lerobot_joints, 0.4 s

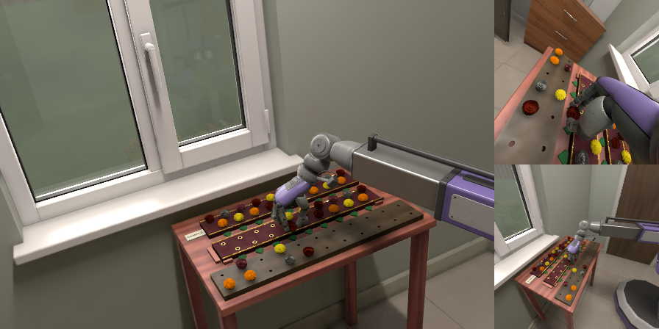R joints -33 94 194 31 -73 -60, 600 481 71, 0 0 -100, 2 100 0, 20, tips 15 29 122, 24 64 123, 6 64 123, -8 29 70, -16 30 61. Torso joints 468. Camera -427 711 804, 88 -11 -46, -19 -97 -12
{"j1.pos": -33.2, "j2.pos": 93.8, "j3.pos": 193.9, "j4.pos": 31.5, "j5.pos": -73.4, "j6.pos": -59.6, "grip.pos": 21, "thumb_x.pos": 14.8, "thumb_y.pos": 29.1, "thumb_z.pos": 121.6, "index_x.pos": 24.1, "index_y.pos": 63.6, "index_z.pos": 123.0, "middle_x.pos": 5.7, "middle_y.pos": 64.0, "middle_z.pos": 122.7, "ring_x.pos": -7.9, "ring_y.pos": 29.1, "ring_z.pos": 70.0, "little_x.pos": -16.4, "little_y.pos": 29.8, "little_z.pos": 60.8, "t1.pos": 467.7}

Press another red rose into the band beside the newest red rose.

{"j1.pos": -31.7, "j2.pos": 93.3, "j3.pos": 272.7, "j4.pos": 32.0, "j5.pos": -73.7, "j6.pos": -61.1, "grip.pos": 5, "thumb_x.pos": 16.3, "thumb_y.pos": 45.9, "thumb_z.pos": 116.3, "index_x.pos": 22.6, "index_y.pos": 54.3, "index_z.pos": 120.9, "middle_x.pos": 5.4, "middle_y.pos": 55.5, "middle_z.pos": 119.6, "ring_x.pos": -7.8, "ring_y.pos": 28.1, "ring_z.pos": 64.6, "little_x.pos": -16.3, "little_y.pos": 30.7, "little_z.pos": 58.3, "t1.pos": 467.7}
